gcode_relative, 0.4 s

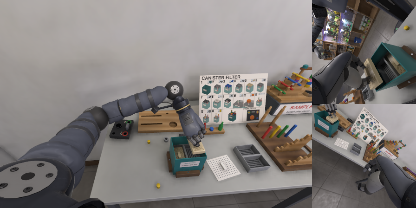R 385 -370 291, 0 0 -100, 85 53 0, 22, tips 16 21 124, 15 73 125, 6 43 74, -10 40 66, -21 39 60. L 495 95 171, 31 -40 -86, 78 62 0, 15, tips 16 -25 124, 15 -65 125, 6 -45 63, -10 -43 56, -22 -42 51. Base. Head 33 39. Camera 122 46 628, 66 43 -62, 54 -84 0

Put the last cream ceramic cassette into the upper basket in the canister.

T2 G91 G1 X0.8 Y-0.6 Z-15.7 A0.4 B0.3 C-0.5 S0.6
